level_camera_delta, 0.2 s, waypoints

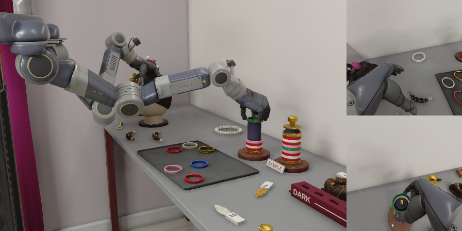R 281 306 1272, 13 84 52, 97 0 -25, 38, tips 15 9 125, 14 78 126, 6 44 68, -10 41 60, -22 40 55. L -93 227 1547, 22 94 -26, -75 0 -66, 96, tips 15 12 123, 21 -106 124, 4 -106 125, -13 -107 122, -28 -104 102. Base. Camera 1209, -1 22 97, 100 3 0

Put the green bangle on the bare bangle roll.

R500528500500500500485t500505500i500495500m500500500r500500500l500500500 L500500500 B500500500
